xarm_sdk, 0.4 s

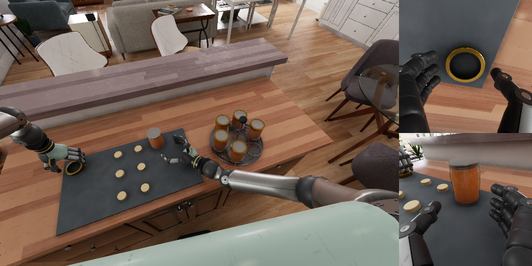R 561 45 63, 70 70 -14, 71 -70 0, 79, tips 0 -49 145, 23 47 147, 0 47 147, -23 47 147. L 560 496 50, -1 0 -100, -30 96 0, 84, tips 0 51 145, 23 -50 147, 0 -50 147, -23 -49 147. Base. Camera 128 -12 738, 58 -12 -80, -19 -98 0
right.set_servo_cartesian([561.2, 44.8, 62.7, -179.0, -82.2, 44.3])
right.set_gripper_position(529)
right.move_thumb(0.0, -49.0, 144.8)
right.move_index(23.0, 47.0, 146.8)
right.move_middle(0.0, 47.2, 146.7)
right.move_ring(-23.0, 47.0, 146.6)
left.set_servo_cartesian([560.5, 495.6, 50.4, 179.9, -0.7, -162.8])
left.set_gripper_position(563)
left.move_thumb(0.0, 50.9, 145.2)
left.move_index(23.0, -49.7, 146.8)
left.move_middle(0.0, -50.4, 147.0)
left.move_ring(-23.0, -49.4, 146.5)
base.move(0.0, 0.0, 0.0)

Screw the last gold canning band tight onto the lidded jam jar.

right.set_servo_cartesian([561.3, 43.7, 62.6, -178.9, -82.2, 44.2])
right.move_thumb(0.0, -49.2, 144.8)
right.move_index(23.0, 47.3, 146.8)
right.move_middle(0.0, 47.6, 146.7)
right.move_ring(-23.0, 48.0, 146.5)
left.set_servo_cartesian([561.0, 495.1, 48.2, 179.9, -0.7, -162.8])
left.set_gripper_position(537)
left.move_thumb(0.0, 45.9, 145.2)
left.move_index(23.0, -47.2, 146.8)
left.move_middle(0.0, -48.3, 147.0)
left.move_ring(-23.0, -45.9, 146.5)
base.move(0.1, 0.1, 0.0)
